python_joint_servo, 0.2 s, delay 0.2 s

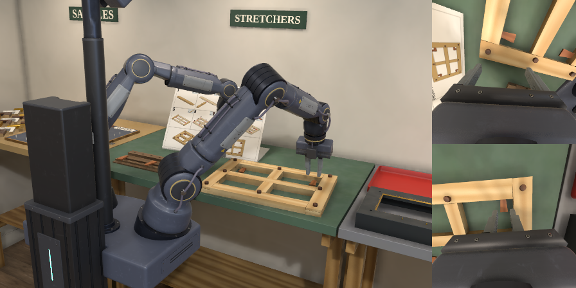R joints 45 23 26 85 -27 55 -18, 495 -454 52, 24 1 -97, 8 -100 1, 26. L joints -44 54 -5 63 -11 75 -30, 479 -127 78, 1 -3 -100, -96 -27 0, 98. Torso joints 453. Base. Camera -839 -816 560, 83 46 -30, 49 -87 2
right.servo_j([0.788, 0.406, 0.457, 1.486, -0.473, 0.966, -0.315])
right.gripper.move(0.026)
left.servo_j([-0.763, 0.943, -0.090, 1.102, -0.184, 1.307, -0.529])
left.gripper.move(0.098)
torso.move(0.453)
base.move(0.000, 0.000, 0.000)

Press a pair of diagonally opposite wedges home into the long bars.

right.servo_j([0.788, 0.405, 0.457, 1.487, -0.472, 0.967, -0.315])
left.servo_j([-0.754, 1.246, -0.042, 0.705, -0.220, 1.427, -0.708])
